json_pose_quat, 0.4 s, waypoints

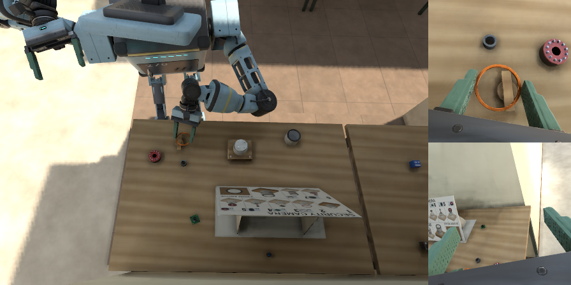R 381 -269 453, 92 22 -33, 19 -98 -11, 110. L 447 32 69, 57 -25 -78, -40 -92 0, 59. Base. Camera 903 77 1016, -40 7 -91, 13 99 2
{"right": {"position": [0.381, -0.269, 0.453], "rotation": [0.099, -0.815, -0.050, -0.569], "gripper": 0.110}, "left": {"position": [0.447, 0.032, 0.069], "rotation": [0.068, 0.924, -0.194, 0.322], "gripper": 0.059}, "base": [0.000, 0.000, 0.000]}

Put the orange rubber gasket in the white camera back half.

{"left": {"position": [0.486, 0.179, 0.126], "rotation": [0.036, 0.940, -0.103, 0.324], "gripper": 0.056}}
